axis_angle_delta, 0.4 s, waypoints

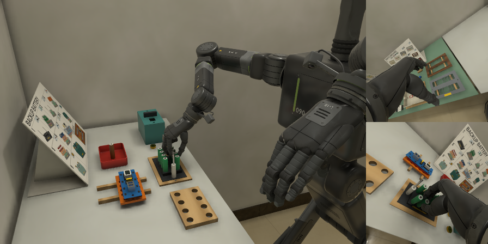R 385 -291 69, 3 -2 -100, 99 -11 3, 9, tips 15 34 124, 24 56 126, 6 59 125, -10 43 56, -22 42 51. L 418 282 340, 0 0 -100, -100 0 0, 96, tips 15 12 123, 21 -106 124, 4 -106 125, -13 -107 122, -28 -104 102. Base. Camera 751 561 627, -38 -82 -42, -91 42 0

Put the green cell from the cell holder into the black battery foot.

right position: 0.0 0.0 0.0; gripper: 1.4; thumb: 0.0 -0.3 0.0; index: 0.0 0.2 0.0; middle: 0.0 0.3 0.0; ring: 0.0 -0.1 0.0; little: 0.0 0.0 0.0
left position: 0.0 0.0 0.0
base: 0.0 0.0 0.0
